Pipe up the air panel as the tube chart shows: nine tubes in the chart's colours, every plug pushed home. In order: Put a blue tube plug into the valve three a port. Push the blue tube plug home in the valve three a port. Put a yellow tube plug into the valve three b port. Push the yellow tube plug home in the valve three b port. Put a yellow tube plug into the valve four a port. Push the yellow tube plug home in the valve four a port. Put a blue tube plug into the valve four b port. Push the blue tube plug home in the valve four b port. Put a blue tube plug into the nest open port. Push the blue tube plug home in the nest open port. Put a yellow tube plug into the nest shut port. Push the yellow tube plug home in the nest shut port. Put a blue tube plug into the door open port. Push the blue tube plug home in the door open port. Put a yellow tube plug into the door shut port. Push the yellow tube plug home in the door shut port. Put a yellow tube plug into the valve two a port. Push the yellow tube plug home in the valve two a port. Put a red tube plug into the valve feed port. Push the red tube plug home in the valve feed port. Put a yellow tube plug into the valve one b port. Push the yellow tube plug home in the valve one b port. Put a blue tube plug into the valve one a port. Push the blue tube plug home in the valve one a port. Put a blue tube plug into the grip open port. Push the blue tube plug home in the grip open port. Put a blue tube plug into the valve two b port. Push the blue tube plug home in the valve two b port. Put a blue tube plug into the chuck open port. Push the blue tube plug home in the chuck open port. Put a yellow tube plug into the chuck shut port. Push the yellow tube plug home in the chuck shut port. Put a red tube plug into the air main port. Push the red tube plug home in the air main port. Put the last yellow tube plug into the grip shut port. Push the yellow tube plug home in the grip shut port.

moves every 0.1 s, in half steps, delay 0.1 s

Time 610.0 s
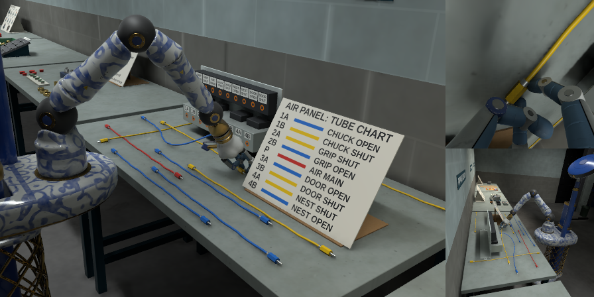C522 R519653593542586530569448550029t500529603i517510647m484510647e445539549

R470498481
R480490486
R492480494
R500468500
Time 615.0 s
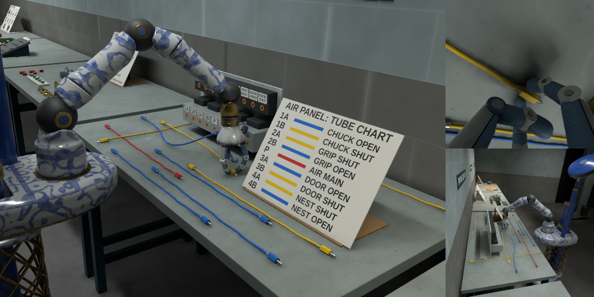C522 R511652593505599491545489412029t500529603i517509647m484509646e440546594

hold
hold
hold
Ri492495500m508495500
Ri483490491m517490491
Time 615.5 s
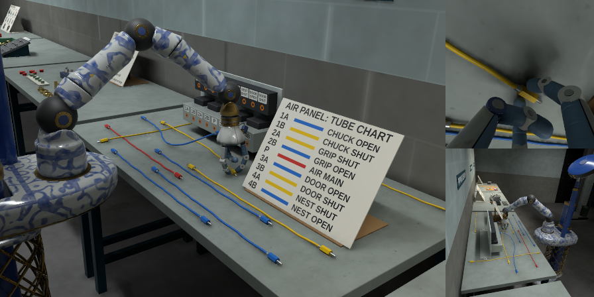C522 R511652593505599491545490411029t500529603i517509647m483509647e440545594

Ri482490490m518490490
Ri481491488m519491488
Ri480494488m520495488
Ri479497488m521498488
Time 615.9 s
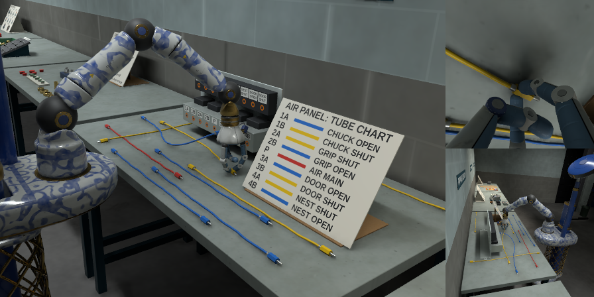C522 R511652593505599491545489411017t500529603i510500643m489500644e440545594

Ri479499488
Rt500500499
hold
hold
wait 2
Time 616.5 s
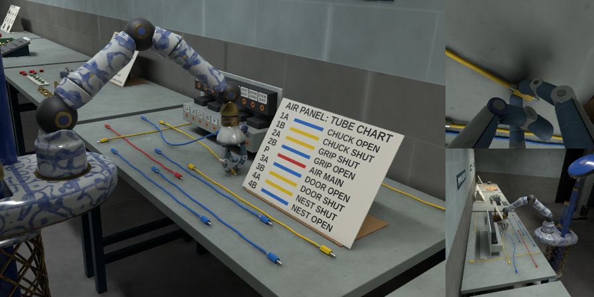C522 R511652593505599491545489412017t500529602i510501643m489501644e440545594

R500484500
R500464500500498500500
R500438500500488500500
R501420502502476499500
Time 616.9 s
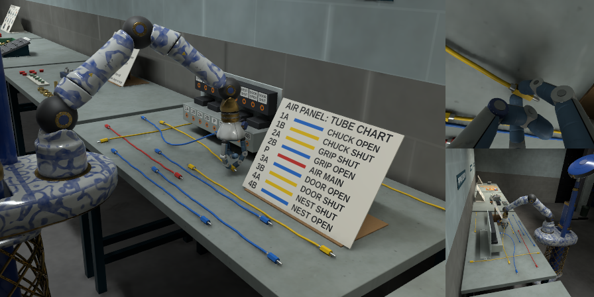C522 R511645593506599491548489413017t500529602i510501643m489501644e437542592

R495422510504456499500
R487436517504438499500
R481458530505428496500
R475478538504426494500
